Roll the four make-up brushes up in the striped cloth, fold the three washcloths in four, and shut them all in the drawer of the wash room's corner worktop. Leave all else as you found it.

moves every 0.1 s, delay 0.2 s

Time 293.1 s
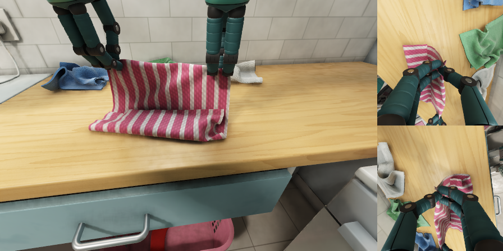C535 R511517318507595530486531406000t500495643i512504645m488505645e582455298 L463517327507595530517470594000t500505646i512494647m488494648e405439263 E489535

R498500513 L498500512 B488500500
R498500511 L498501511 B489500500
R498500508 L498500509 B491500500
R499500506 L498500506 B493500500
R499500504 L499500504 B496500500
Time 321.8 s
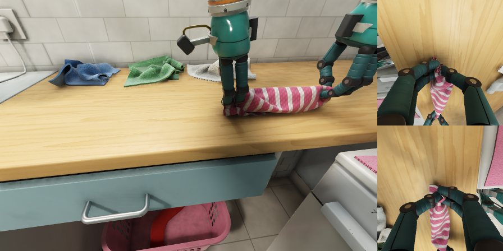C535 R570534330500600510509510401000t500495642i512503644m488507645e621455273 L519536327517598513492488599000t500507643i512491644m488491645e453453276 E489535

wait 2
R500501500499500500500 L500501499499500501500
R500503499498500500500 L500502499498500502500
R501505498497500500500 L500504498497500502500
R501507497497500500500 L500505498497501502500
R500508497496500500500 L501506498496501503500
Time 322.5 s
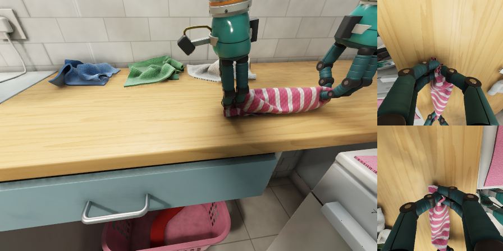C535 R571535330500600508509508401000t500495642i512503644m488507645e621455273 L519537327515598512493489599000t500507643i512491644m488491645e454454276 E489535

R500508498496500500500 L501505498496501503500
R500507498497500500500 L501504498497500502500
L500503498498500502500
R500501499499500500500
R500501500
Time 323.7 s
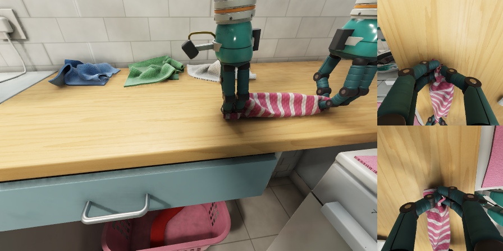C535 R571539328500600501509501400000t500495642i512503644m488507645e620458275 L519540325510599504494497600000t500507643i512491644m488491645e459458276 E489535

Rt500476503i500524503m500520502 Lt500524503i500479502m500478502
Rt500478503i500522502m500520502 Lt500524503i500480502m500479502
Rt500488501i500511501m500511501 Lt500512501i500489501m500489501
Rt500496500m500504500 Lt500504500i500496500m500496500
hold
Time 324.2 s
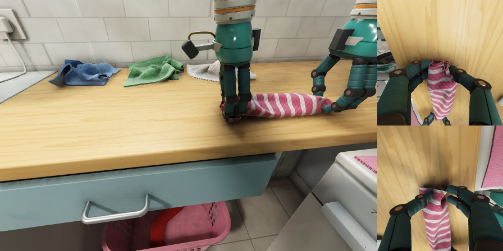C535 R571539328500600501509501400033t500474645i512524646m488524646e620458275 L519540325510599504494497600038t500528646i512473647m488473647e459458276 E489535

hold
R500499500
hold
R501499500 L500499500
R501499500 L499499500
L499499500
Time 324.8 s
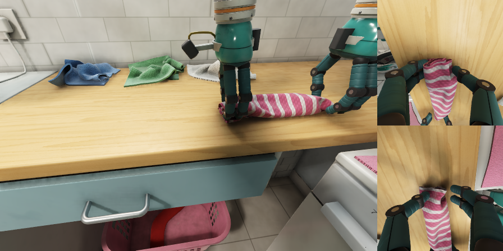C535 R571539328500600501509501400040t500471645i512528646m488528646e620457275 L519540325510599504494497600046t500532646i512469647m488469647e459458276 E489535

R500499500 L500499500
L500499500
R501498500 L499497500
R502495500 L498496500499500500500
R503491501499500500500 L497492501
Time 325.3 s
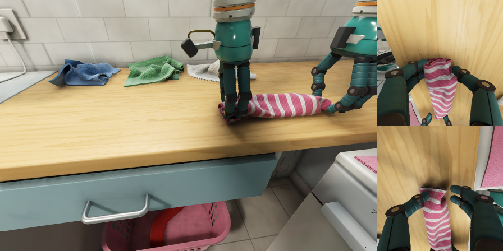C535 R571538328500600501509501400040t500471645i512528646m488528646e620457275 L518539325510599504494497600046t500532646i512469647m488469647e459458276 E489535

R504488501498500500500 L496488501499500500500
R504484501498500500500 L495483501498500500500
R505482501498500500500 L494482500497500500500
R505482501498500500500 L494483501
R505485502498500499500 L495485501498501500500
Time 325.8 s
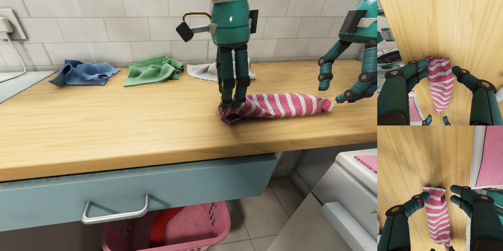C535 R573532328500600498509498400040t500471645i512528646m488528646e620455274 L516533325510599501494499600046t500532646i512469647m488469647e457455276 E489535

R503489501498500500500 L496489501
R502494501499500500500 L498494501
R502497501 L499497500
hold
hold
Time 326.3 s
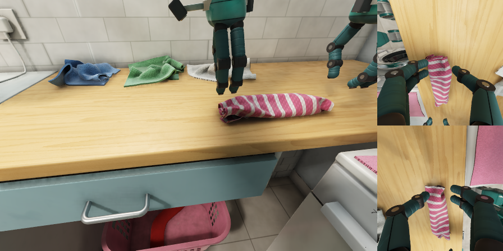C535 R575526329500600496509496400040t500471645i512528646m488528646e620453273 L514526326510599499495502600046t500532646i512469647m488469647e456452276 E489535

hold
B503500500
B514499500
B529497499
B543495499
B552494499
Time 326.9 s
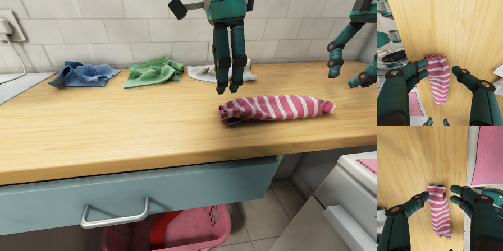C534 R577524330500600496508496400040t500471645i512528646m488528646e621453274 L516525328510599499496501600046t500532646i512469647m488469647e456451278 E489535

B556494499
B556494499
B551495499
B543496499
B530497499
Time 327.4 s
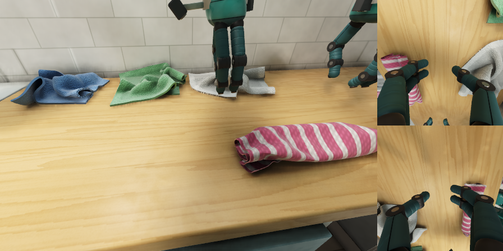C535 R579522334500600496508496400040t500471645i512528646m488528646e624450275 L518523331510599499496502600046t500532646i512469647m488469647e459448279 E489535

B515498499
hold
hold
hold
hold
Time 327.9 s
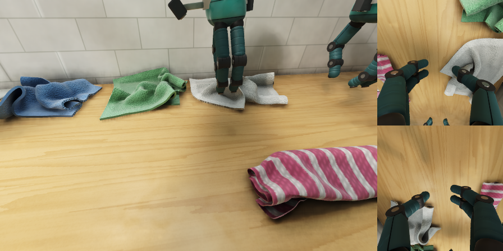C535 R573523329500600496508496400040t500471645i512528646m488528646e617451273 L512524326510599499496502600046t500532646i512469647m488469647e453450277 E489535

hold
hold
hold
hold
hold
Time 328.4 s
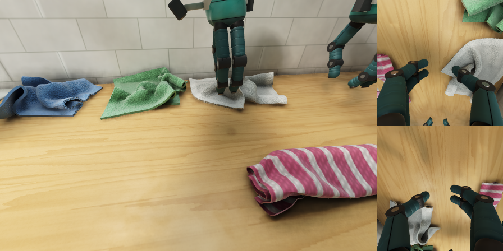C535 R573523329500600496508496400040t500471645i512528646m488528646e617451273 L512524326510599499496502600046t500532646i512469647m488469647e453450277 E489535

Ri500499500 Lt500499500i500501500m500501500
R497499500t500504500i500495500m500495500 L498499500t500490500i500509500m500510500
R493498500 L496499499500499501500t500496499i500503499m500503499
R484496501501500500500t500504500 L490497498500498502500t500488497i500509498m500510498
R475494502501501500500 L483496497500497502500t500495500i500505500m500505500
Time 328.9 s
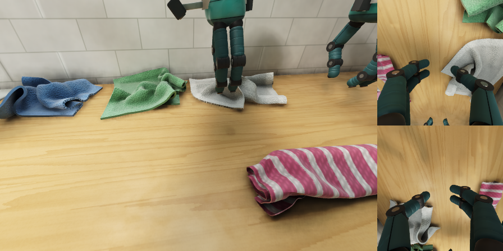C535 R572523329500600496508496400036t500472645i512526646m488526646e617451273 L511524326510599499496502600037t500527646i512473647m488474647e452449277 E489535

R466491502502501500500t500510497i500492498m500492498 L476495495500496503500t500497501i500503501
R459489503502501500500t500502500i500498500m500498500 L470494494500495505500t500501501i500499501m500500501
R457490502502501501500t500508498i500493498m500493498 L467494494500495505500t500489497i500508498m500508498
R457492502t500496502i500504501m500503501e476497519 L465495494500495504500t500499500i500502500m500501500
R456495502i500504501 L464497494500495503500t500502501
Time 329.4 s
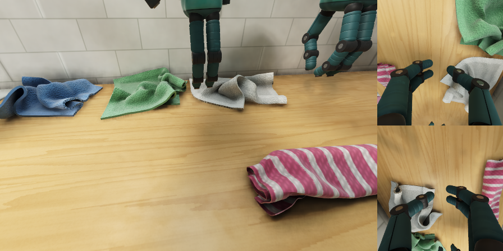C535 R555519330500600499506499400023t500479644i512520646m488520646e611451280 L499521324504600500489501599026t500522645i512478646m488479647e444444277 E489535

R455497502 L464498495500495502500m500497501
R455498501501499500500 L464500495500496501500
R456499501 L464501495500497500500
R456500501500499500500m500501500 L463502495500497500500
R456500501500498500500e465500514 L463502496499496500500
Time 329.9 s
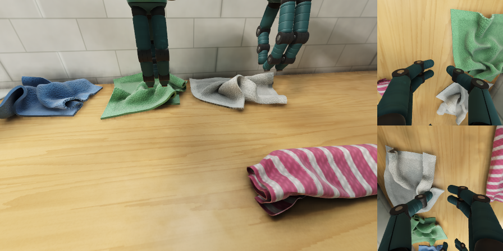C535 R531516331500600500507500400029t500476646i512523646m488522646e596451290 L479520321500600500480499598024t500521646i512480646m488480647e428437274 E489535

R456500501e464499512 L465502496499496500500
R458500501500499501500e464501510 L468501496500497500500
R463501500500499501500 L473501496500498500500
R470500500 L479501497500498500500
R480500500500499500500 L487502498
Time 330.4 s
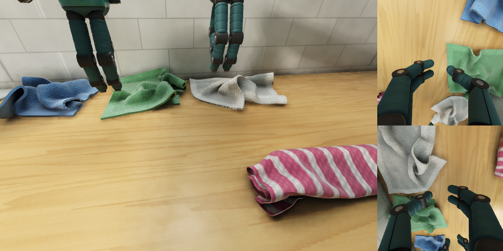C535 R507517332500600500509500400030t500476646i512523646m488523646e576453298 L460521319500600500474500597024t500521646i512480646m488480647e413436269 E489535

R490500501 L494500500
R497500501
R500500500 L500500500
hold
hold
L500501501t500499500m500501500
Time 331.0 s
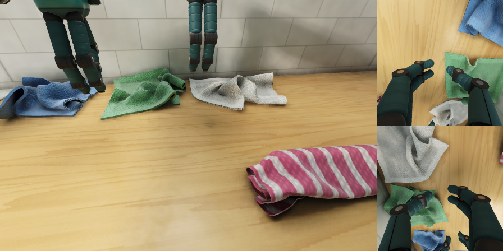C535 R499517332500600500510500401030t500476646i512523646m488523646e567453300 L455522318500600500473500596024t500521646i512480646m488480647e408436267 E489535

L500503503500499500500i500501500
L500507506500498500500
L500511509499497500500
L499516513499496500500
L498519514499495500500
L499518513500495500500
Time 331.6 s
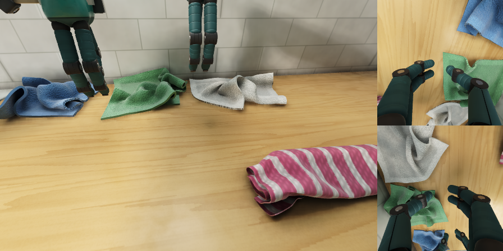C535 R499517332500600500510500401030t500476646i512523646m488523646e567454300 L455525321500600499470501595023t500521646i512481646m488481646e410438268 E489535

L499516511500496500500
L499514508
L500513504500499500500
L500511502
L500510500
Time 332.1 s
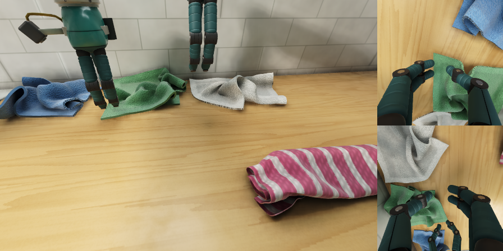C535 R499517332500600500510500401030t500476646i512523646m488523646e567453300 L454534327500600498463502593023t500521646i512481646m488481646e414446272 E489535

L500507500
L500505500
L500504500
L500503500
Li500499500
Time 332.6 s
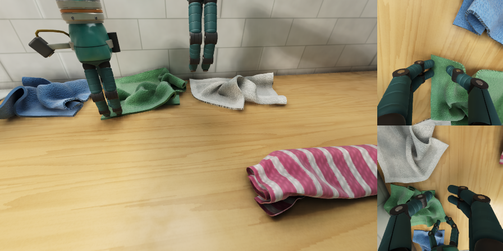C535 R499517332500600500510500401030t500476646i512523646m488523646e567453300 L454539327500600498463502593023t500520646i512481646m488481646e414449273 E489535

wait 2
L500501499t500495500i500504500m500505500
L501501498
L501502497t500495500i500504500m500505500
L500502497t500495500i500504500m500505500
L500502497i500504500
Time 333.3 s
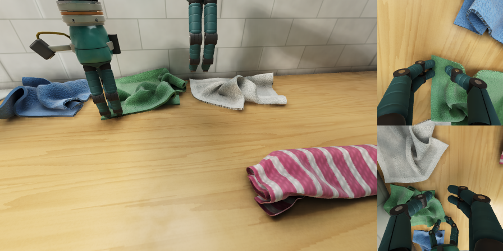C535 R499517332500600500510500401030t500476646i512523646m488523646e567454300 L455539327500600499463501593017t500517646i512483646m488484647e414449273 E489535

L501502497t500499500i500501500m500501500
L501502496t500490496i500507498m500507497
L501502496t500481491i500513494m500514494
Lt500479489i500516493m500516493
Lt500485492i500511495m500513495
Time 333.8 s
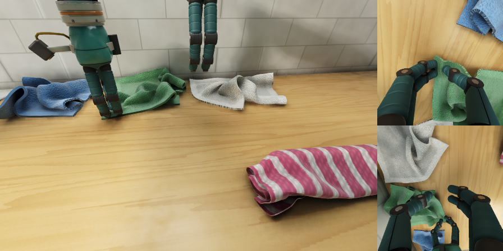C535 R499517332500600500510500401030t500476646i512523646m488523646e567454300 L455539326501600499463501593006t500512645i512488646m488489646e414449273 E489535

Lt500488494i500509497m500510496
Lt500489495i500507498m500509497
Lt500488494i500508497m500510496
Lt500481489i500514494m500516493
Lt500479488i500515493m500517492
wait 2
L500500500
L500498499e501496500
L500495498e500493499
L499491498m500517492
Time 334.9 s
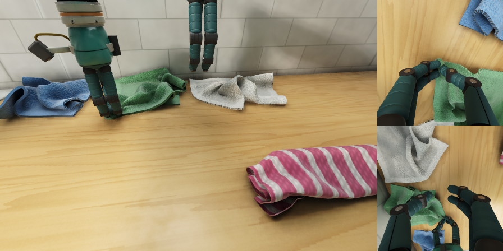C535 R499517332500600500510500401030t500476646i512523646m488523646e567454300 L455539325500600498463502593000t500507643i512493645m488492645e414449273 E489535

L498487496t500480488i500514493
L497485492500499500500i500508496m500519491
L496487487500498500500
L494489484500497500500
L492490481500497500500t500482489
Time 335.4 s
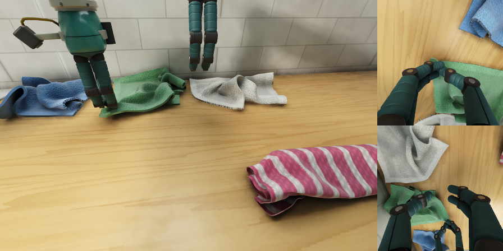C535 R499516332500600500510500401030t500476646i512523646m488523646e567453300 L454534323500600499462501593000t500504642i512500642m488492646e412443271 E489535

L491490479500497500500
L491490479500497500500i500508496
L492491479500497500500t500482489
L492491479500497500500
L492491480500497500500
